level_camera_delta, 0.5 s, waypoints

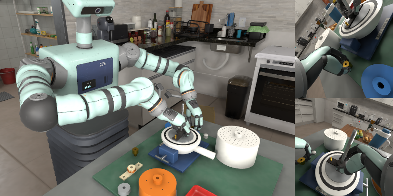R 117 397 630, 30 88 36, 77 0 -64, 19, tips 13 22 104, 20 53 105, 5 53 105. L 186 458 754, 0 100 0, -49 0 87, 13, tips 13 -26 105, 21 -53 106, 5 -50 105. Base. Camera 491, 0 40 92, 100 0 0

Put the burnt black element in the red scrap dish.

R500423500500500500484t501513497i499495499m500495498 L500501500500500500487t502488497i498507498m501504498 B500500500
